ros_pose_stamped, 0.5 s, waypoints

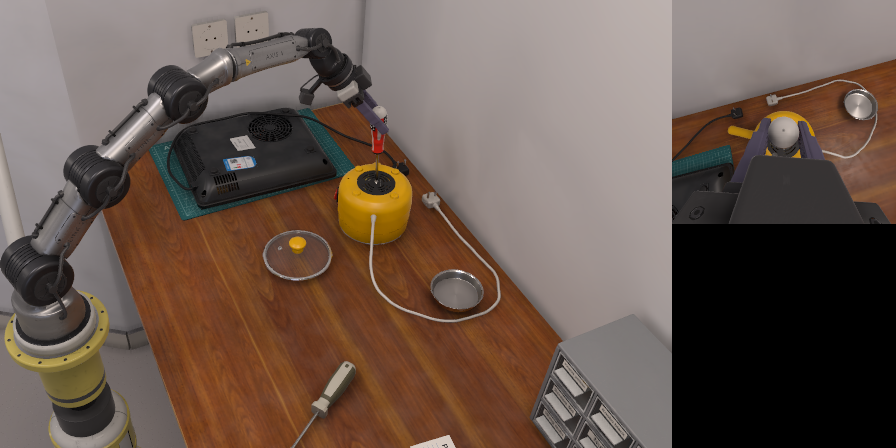R 705 137 1034, 59 -15 -79, -35 -94 -8, 33. Camera 56 -957 1934, 33 65 -69, 90 -42 3
pose: {position: {x: 0.7052, y: 0.1366, z: 1.0345}, orientation: {x: 0.930, y: -0.179, z: 0.320, w: 0.021}}
gripper: {position: 0.0326}

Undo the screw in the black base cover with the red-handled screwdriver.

pose: {position: {x: 0.7042, y: 0.1385, z: 1.0327}, orientation: {x: 0.937, y: 0.140, z: 0.312, w: -0.069}}
gripper: {position: 0.0000}
